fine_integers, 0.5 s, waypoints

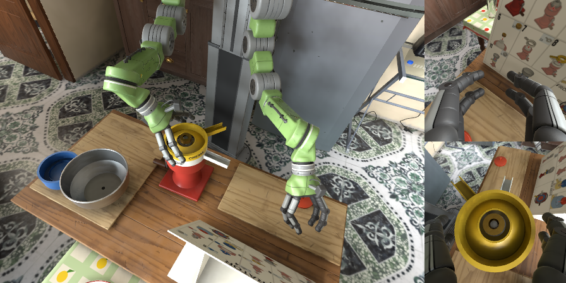R 525 190 225, -30 53 -79, 88 48 -1, 126, tips 19 -87 139, 18 87 138, -18 87 138, -18 -87 138. L 517 615 150, 51 49 -71, 69 -72 0, 40, tips 18 28 147, 18 -28 147, -18 -28 146, -18 28 146. Base. Camera 902 520 807, -56 -33 -76, -57 82 5
52510,18996,22514,-12992,-21831,-4325,12610,1876,-8679,13854,1842,8669,13844,-1842,8701,13827,-1842,-8653,13838,51744,61482,14975,-24779,-9924,-10243,3965,1832,2795,14693,1842,-2770,14685,-1842,-2786,14647,-1842,2805,14641,0,0,0

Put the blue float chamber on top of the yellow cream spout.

54580,14284,27093,-15492,-20378,-5373,12610,1876,-8703,13784,1842,8652,13879,-1842,8710,13817,-1842,-8729,13796,51745,61481,14975,-24776,-9923,-10247,3975,1832,2802,14691,1842,-2750,14679,-1842,-2848,14640,-1842,2813,14635,0,0,-2
